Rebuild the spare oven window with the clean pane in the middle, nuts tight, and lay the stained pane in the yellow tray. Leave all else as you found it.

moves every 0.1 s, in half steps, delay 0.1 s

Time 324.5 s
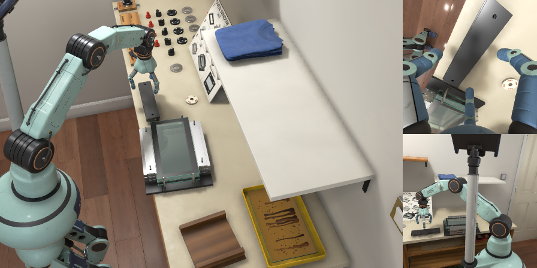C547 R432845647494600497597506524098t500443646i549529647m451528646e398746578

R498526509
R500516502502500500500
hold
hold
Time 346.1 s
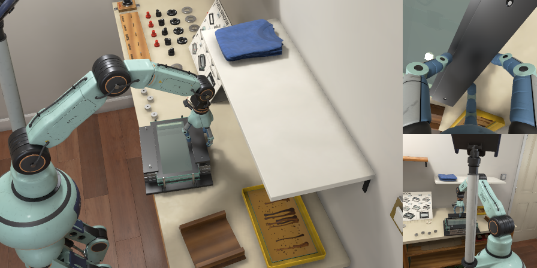C547 R489848571493600499598507517071t500459649i537526648m464526648e425741541

R500510500
R499510496
R500506494
R504504499
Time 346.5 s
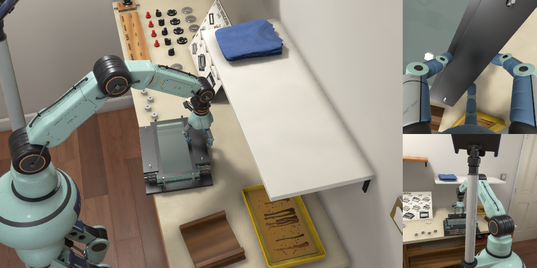C547 R489850571493600499598507517071t500459649i537526648m464526648e426742541

R505502505
R500502506
R496500507
R492500502
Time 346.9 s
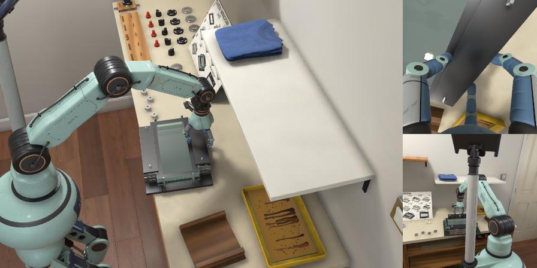C547 R490850571493600499598507517071t500459649i537526648m464526648e426743541

R493500496
R499502494
R502502493
R506502499
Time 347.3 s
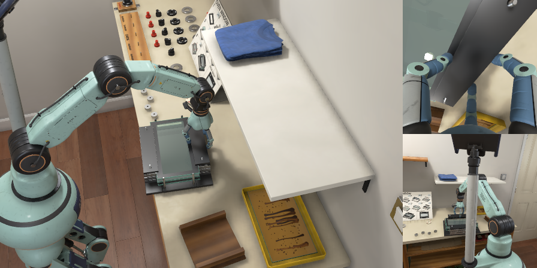C547 R489850571493600499598507517071t500460649i537527648m464526648e426742541

R507504504
R501504504
R498500500
R498500500
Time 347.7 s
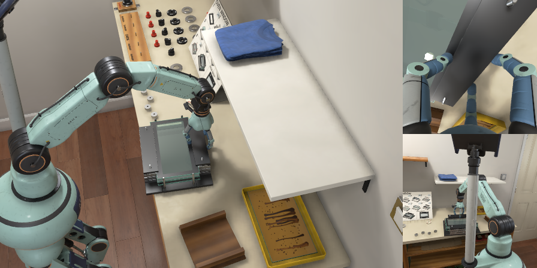C547 R490851571493600499598507517071t500460650i537526648m464526648e426744541

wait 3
Rt500510499i497495500m503494500
Rt500500499i500500501m500500501
Rt500498500i502501500m498501500
Rt500496499i504501499m496502499
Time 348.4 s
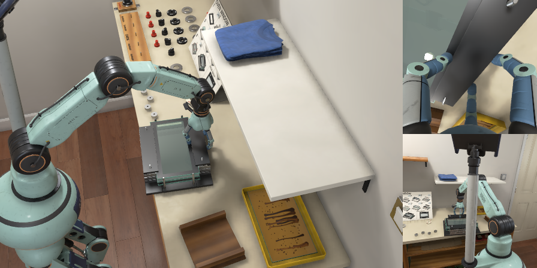C547 R489851571493600499598507517072t500459650i537527649m463527649e426743541

Rt500487498i510503499m490503499
Rt500485497i515504498m487503498
Rt500492498i510502499m492500499
Rt500500499i502498499m500497499
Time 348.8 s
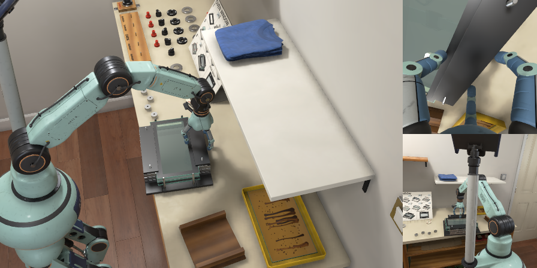C547 R489851571493600499598507517092t500447648i546530648m455529648e426743541

Rt500503500i495496500
Rt500503500i495496500
hold
Rm501499500
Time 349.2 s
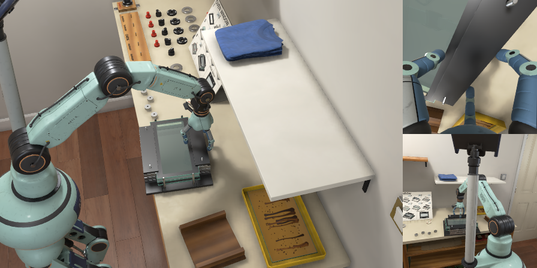C547 R490851571493600499598507517091t500447647i546528647m454527647e426743541

hold
Ri498498500
Ri498498499
hold
hold
Ri499498500
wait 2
R493478504t500512500i489493500m510494500
R485456514
R471454530t500512500i490493500m498500500
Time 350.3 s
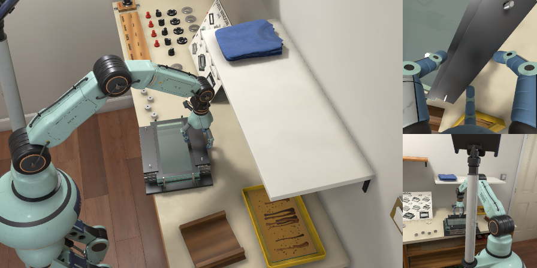C547 R489848572493600499598507516078t500454647i540525647m459525647e425742541

R455462549500498498500t500512500i490493500
R439476567501498496500t500503499i497498499m505496499
R426490581501498498500t500510497i487493496m521487496
R419494589501496498500t500504500i496498500m508495500
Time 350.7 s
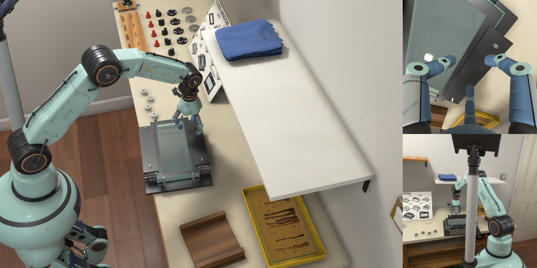C547 R478841584496600499598504518061t500465646i530518646m461522647e418735544

R418494591t500503501m505498501
R419496589501498498500m502499501
R419496589501498498500t500508498i490494497m513493497
R418496589501496498500t500499500i500500501m503498500
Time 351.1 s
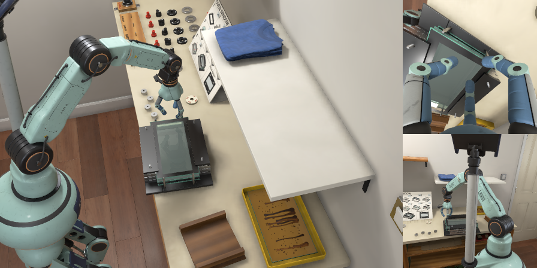C547 R460840604498600500598502520047t500469647i526516646m471517646e409731553

R420500584501496498500t500498500i502501501
R432512573
R447526559502498500500
R468544537
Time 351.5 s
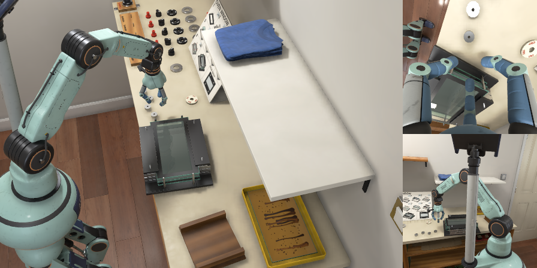C547 R444842621500600500598500522045t500469646i526515647m474515646e401731561

R484558519
R494562508
R498554500
R500540498
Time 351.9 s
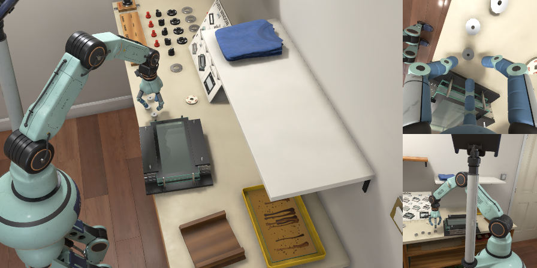C547 R441854625500600500597500522046t500469646i526516647m473515647e402737567

R500524500
R500512500
hold
hold
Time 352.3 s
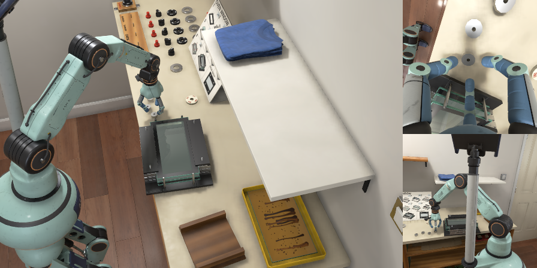C547 R441859624500600500597500522046t500469646i526516647m473515647e404740569

hold
R498514500500500498500
R496528499
R494534500
R496532501
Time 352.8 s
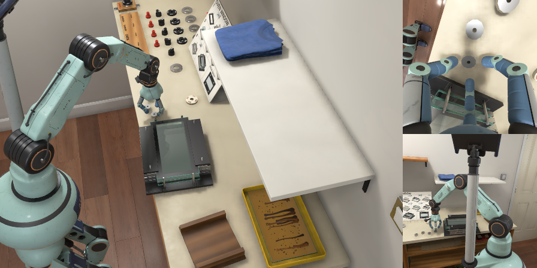C547 R440862624501600500597499523046t500469646i526516647m473515647e404741570

R498526500
R500518500
R500508500
R500502500
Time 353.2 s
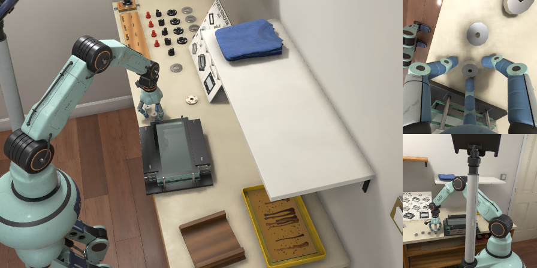C547 R440867624500600500597500522046t500469646i526516647m473515647e405744572

hold
hold
Rt500504500i496497500m504498500
hold
Rt500504500i496497500m504498500
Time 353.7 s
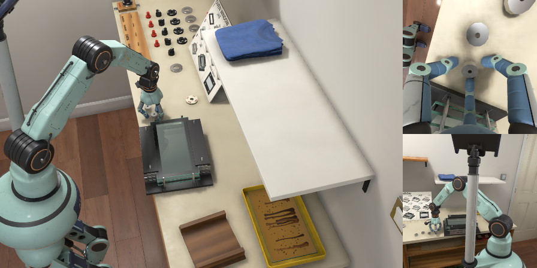C547 R440868624501600500597499522042t500471646i525514647m475515647e405745572

Rt500504500i496498500m504498500
Rt500504500i496498500m504498500
Rt500504500i496498500m504497500
Rt500504500i496498500m504497500
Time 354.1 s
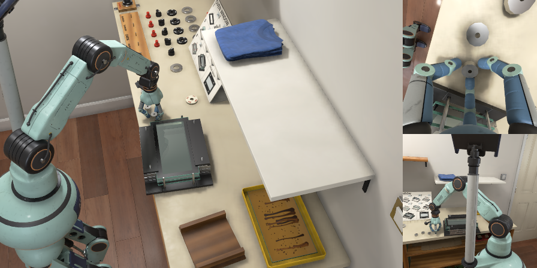C547 R440868624501600500597499522033t500476646i521512647m479512647e405745572

Rt500504500i496498500m504497500
Rt500504500i495497500m504498500
Rt500503499i495497498m505498498
Rt500510495i485492492m515492492
Rt500518491i476487485m524486485
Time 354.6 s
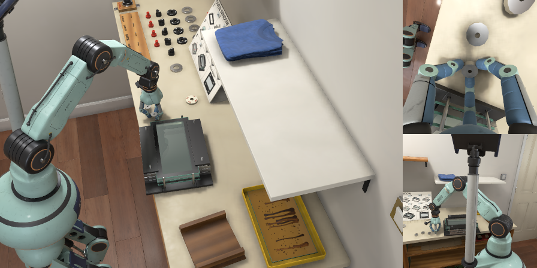C547 R440868624501600500597499522024t500480647i517510647m482510647e405744572

Rt500520489i474485482m526485482
Rm525486483
Ri475486483
Rt500519490
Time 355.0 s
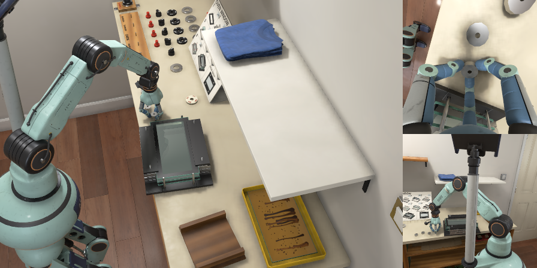C547 R440868624501600500597499522022t500481646i516509646m483509646e405745572

hold
hold
R500484500
R500458500
R500434500
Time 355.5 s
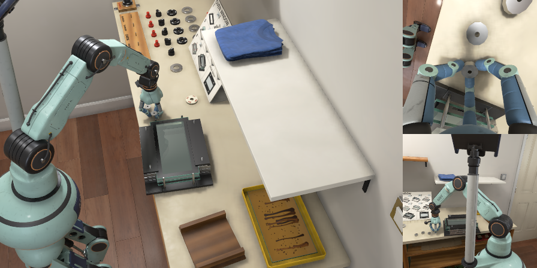C547 R440865624501600500597499522022t500481645i516509646m483509646e405744571

R498422500
R500420498500494500500
R499424494500486500500
R498440486498468500500
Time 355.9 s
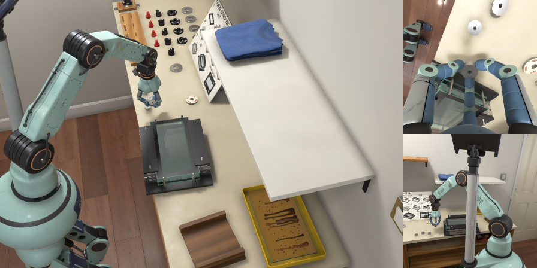C547 R439848624501600501597499526022t500481645i516509646m483509646e401735566

R499456480498444500500
R497472472498422500500
R495486466500408500500
R496494462500398500500
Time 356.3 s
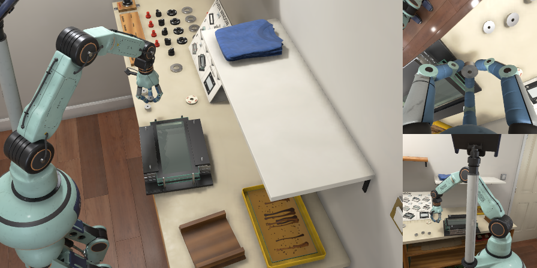C547 R439840619501600500574499567022t500481645i516509646m483509646e398728561

R496496460498396500500
R496496462498396500500
R494496462498396500500
R494494462500394500500
